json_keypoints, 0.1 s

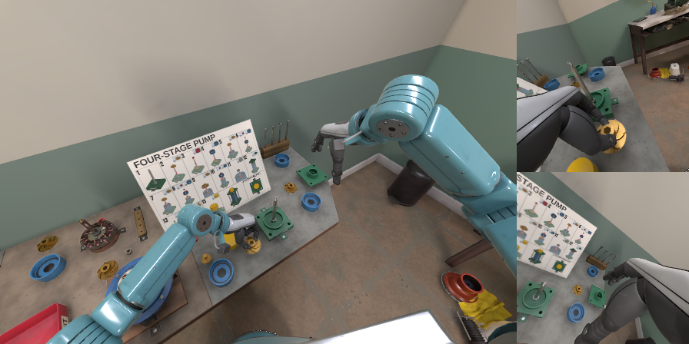R 433 -250 333, 0 0 -100, 100 0 0, 96, tips 15 -12 123, 21 106 124, 4 106 125. L 390 -50 68, -27 -21 -94, -61 79 0, 8, tips 15 -30 124, 15 -61 125, 7 -44 64. Base. Camera 117 -16 665, 68 -14 -72, -20 -98 0
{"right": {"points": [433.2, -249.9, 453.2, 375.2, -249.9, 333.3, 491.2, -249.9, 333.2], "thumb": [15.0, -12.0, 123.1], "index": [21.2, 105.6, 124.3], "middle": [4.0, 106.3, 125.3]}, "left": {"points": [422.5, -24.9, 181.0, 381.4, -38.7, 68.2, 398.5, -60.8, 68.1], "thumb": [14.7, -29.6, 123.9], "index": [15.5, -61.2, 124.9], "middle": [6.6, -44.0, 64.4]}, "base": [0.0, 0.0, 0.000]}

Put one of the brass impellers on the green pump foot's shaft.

{"right": {"points": [433.3, -250.1, 453.2, 375.2, -250.0, 333.2, 491.2, -250.0, 333.2]}, "left": {"points": [421.6, -44.2, 226.7, 384.6, -65.0, 114.0, 398.4, -79.4, 113.9], "thumb": [16.2, -44.8, 119.1], "index": [17.8, -46.8, 120.0], "middle": [6.6, -44.5, 63.3]}, "base": [-0.3, 0.2, 0.000]}
